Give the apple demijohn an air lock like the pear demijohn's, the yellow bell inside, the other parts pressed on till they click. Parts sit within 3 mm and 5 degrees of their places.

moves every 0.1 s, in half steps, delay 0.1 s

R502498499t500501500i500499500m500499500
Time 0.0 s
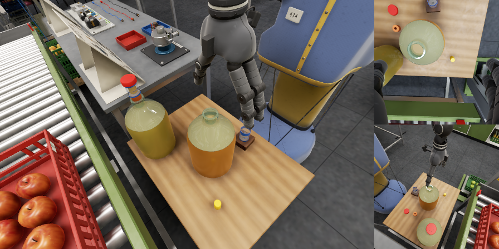C552 R516573329500600500560500420152t500408677i515590678m485590678e497467437

R502504490t500509500i500491500m500491500
R501512478t500512500i500488500m500488500
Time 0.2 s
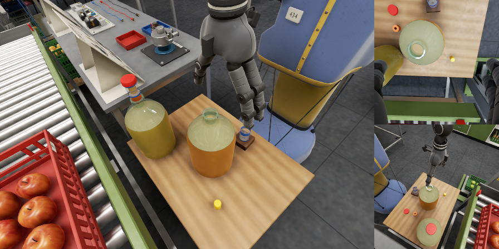C552 R516573329500600500560500420152t500409677i515589678m485589678e497467437

R498528460t500511500i500489500m500489500
R494540441500498500500t500509499i500490499m500490499
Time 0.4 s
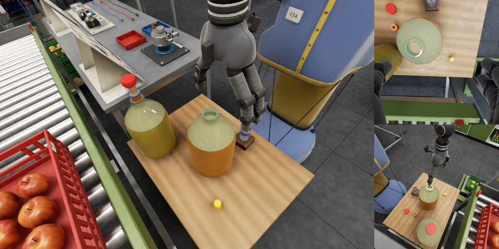C552 R516575326501600500560500420139t500418677i515580679m485580679e497469435

R495556433t500507500i500489500m500489500
R494570431499498503500t500506500i500489500m500489500e508546429
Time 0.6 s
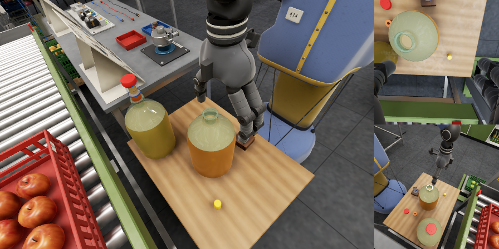C552 R515580319501600501561500420128t500423677i515574678m485574678e498472429

R494578435499498503500t500506500i500489500m500489500e505550432
R493582440498496501500t500507500i500489500m500489500e500558435
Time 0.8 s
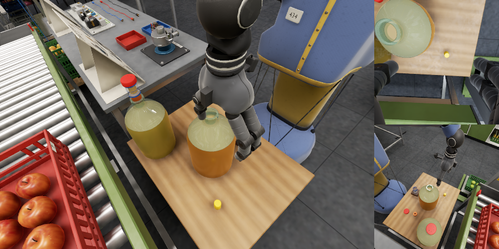C552 R514589312500600501561501421118t500427677i515567678m485567678e499476421

R494590446t500507500i500489500m500489500e496564441
R495594454498496501500t500508500i500489500m500489500e496564445
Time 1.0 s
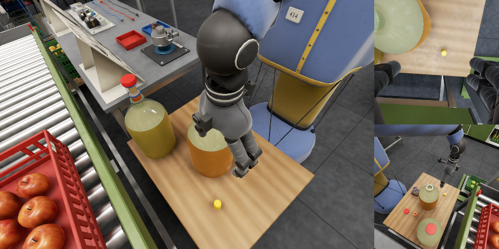C552 R513598305501600501562500422107t500431677i515561678m485561678e500482413

R498596460t500508500i500489500m500489500e494566450
R498598466496496502500t500509500i500488500m500488500e491568454
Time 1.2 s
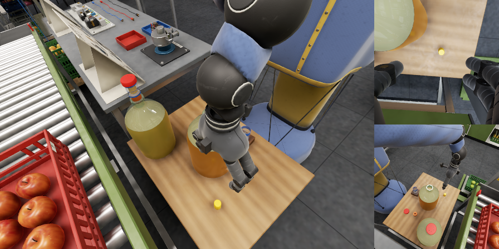C552 R512608301501600501563501423096t500435677i515555678m485555678e500489407

R498602470t500509500i500488500m500488500e489570459
R499602477498496501500t500509500i500488500m500488500e490570461
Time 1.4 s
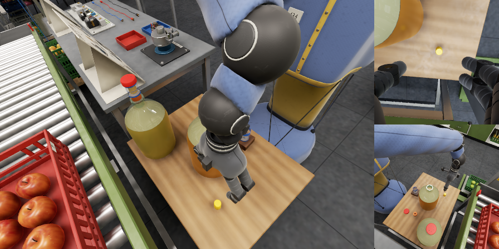C552 R512619297501600501564500423084t500441677i515548678m485548678e500495402

R498604481t500509500i500488500m500488500e491572465
R500604485496498502500t500510500i500495500m500495500e489572470
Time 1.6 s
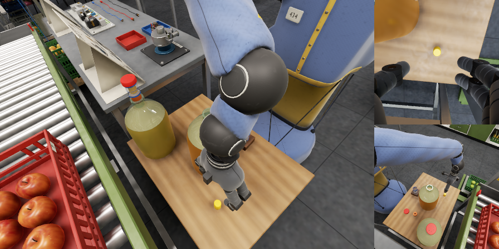C552 R512630294501600501565500424072t500446677i515541678m485541678e499502398

R502598488496498502500t500511500i500494500m500494500
R501586493t500512500
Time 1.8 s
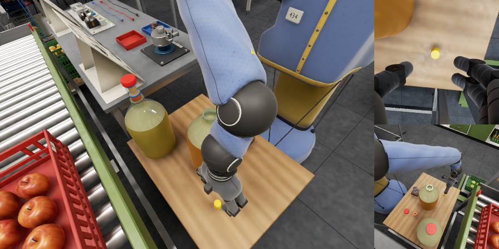C552 R511642293501600501566500425062t500452677i515537678m485537678e498510394

R500568496498498501500t500507500i500499500m500499500
R502548499t500507498i500493498m500493498
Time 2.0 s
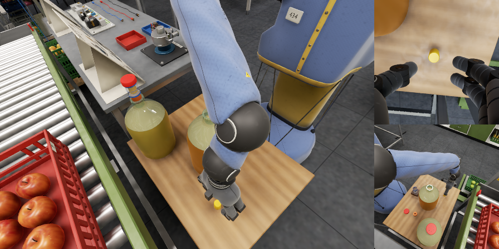C552 R511651292501600500566500425053t500459677i515534678m485534678e497516392

R500526500t500504500i500499500m500499500
R501510502t500507499i500495499m500495499
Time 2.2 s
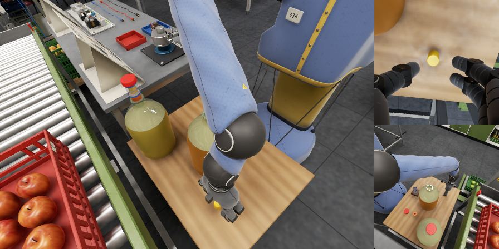C552 R511656292501600500567500425047t500462676i515532678m485532678e497520391

Rt500513497i500492498m500492498
Rt500501500i500502500m500502500
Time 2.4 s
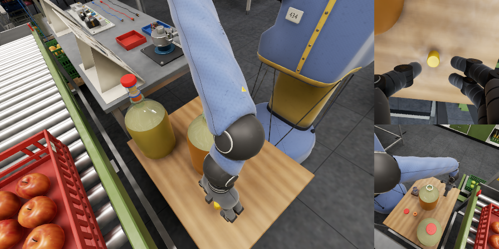C552 R511656292500600500567500425042t500466676i515531678m485531678e496521391

Rt500497501
R502498499
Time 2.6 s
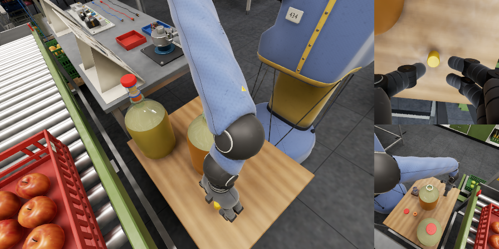C552 R511656292500600500567500425036t500470675i515529677m485529677e496522391

hold
R504496498
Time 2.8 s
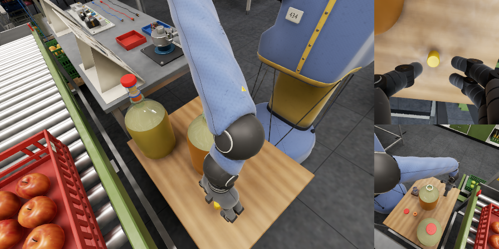C552 R511656292500600500567500425044t500466677i515533678m485533678e496522391

hold
R503496501
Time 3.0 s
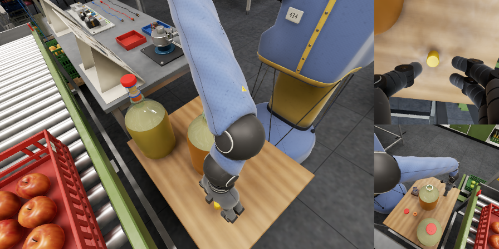C552 R511656292500600500567500425045t500465677i515533678m485533678e496522391

hold
hold
R498512505t500505500i500496500m500496500e502508495
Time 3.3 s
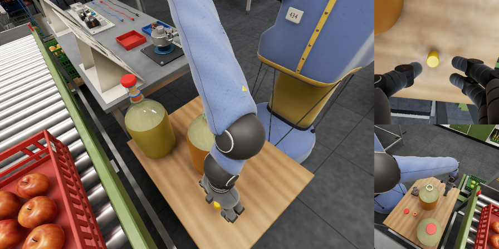C552 R511656292500600500567500425045t500465677i515533678m485533678e496521391

R496528511
R496536511t500505500i500496500m500496500
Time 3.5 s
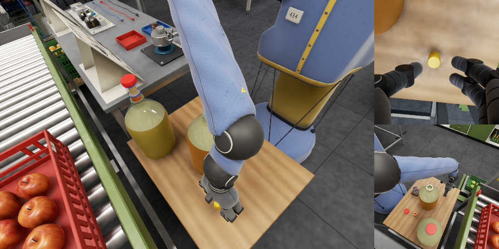C552 R511658293500600500567500425042t500467677i515532678m485532678e496521391

R497534508t500505500i500496500m500496500
R500526504t500505500i500496500m500496500
